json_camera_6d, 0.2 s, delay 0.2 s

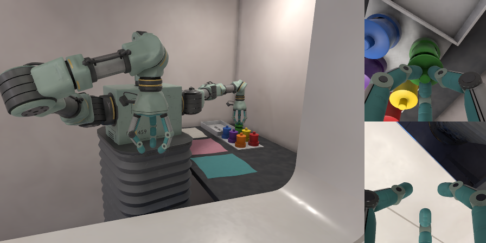R -81 66 675, -1 97 24, 85 -12 51, 40, tips 0 -28 146, 24 14 146, -24 14 146. L 379 7 1681, 3 97 24, 21 -24 95, 10, tips 0 13 146, 12 -7 146, -11 -7 146. Base. Camera 1396, 1 -97 -24
{"right": {"position": [-0.081, 0.066, 0.675], "rotation": [-0.526, -0.210, 0.824, 0.850, -0.122, 0.512], "gripper": 0.040, "thumb": [0.000, -0.028, 0.146], "index": [0.024, 0.014, 0.146], "middle": [-0.024, 0.014, 0.146]}, "left": {"position": [0.379, 0.007, 1.681], "rotation": [-0.978, -0.025, 0.208, 0.208, -0.237, 0.949], "gripper": 0.010, "thumb": [0.000, 0.013, 0.146], "index": [0.012, -0.007, 0.146], "middle": [-0.011, -0.007, 0.146]}, "base": [0.000, 0.000, 0.000]}

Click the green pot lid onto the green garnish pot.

{"right": {"position": [-0.081, 0.066, 0.675], "rotation": [-0.526, -0.210, 0.824, 0.850, -0.121, 0.512], "gripper": 0.039, "thumb": [0.000, -0.028, 0.146], "index": [0.024, 0.014, 0.146], "middle": [-0.024, 0.014, 0.146]}, "left": {"position": [0.380, 0.016, 1.683], "rotation": [-0.978, -0.025, 0.207, 0.208, -0.237, 0.949], "gripper": 0.000, "thumb": [0.000, 0.000, 0.139], "index": [-0.005, 0.001, 0.136], "middle": [0.005, 0.003, 0.136]}, "base": [0.000, 0.000, 0.000]}
